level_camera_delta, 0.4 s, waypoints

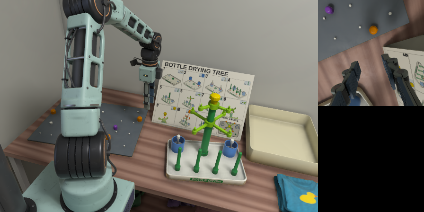R -12 605 904, 1 100 -1, 30 1 95, 45. Base. Camera 747, 3 57 82, 100 -5 0

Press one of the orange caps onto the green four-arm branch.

R456577533500467500500 B500500500
